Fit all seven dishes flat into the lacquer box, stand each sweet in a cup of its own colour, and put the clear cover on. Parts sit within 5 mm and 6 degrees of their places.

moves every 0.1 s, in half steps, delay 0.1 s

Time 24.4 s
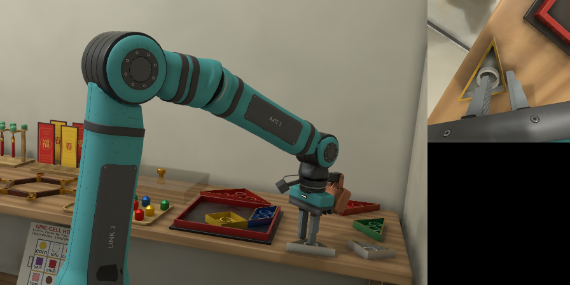C510 R567611546499600500446500584024

R498512499
R498506499501500498495
hold
R498498499500500500496
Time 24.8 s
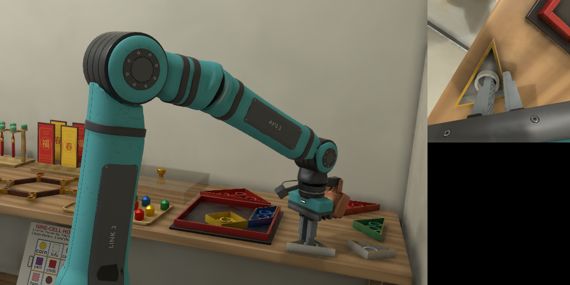C510 R567614546500600501446500584014

hold
R498496499500500500496
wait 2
R498488499
R497478501
R494460501
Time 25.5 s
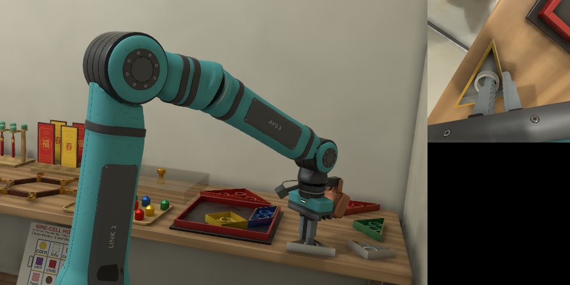C510 R567613546500600501446500584013

R488446504
R466442511500502500500
R439448520
R403464535
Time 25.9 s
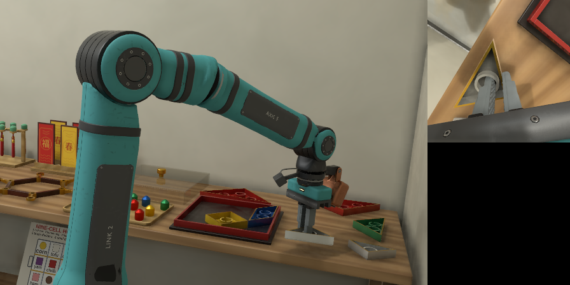C510 R564605547500600501446500584013

R378480543
R361490551500502500500
R355496552
R354498554
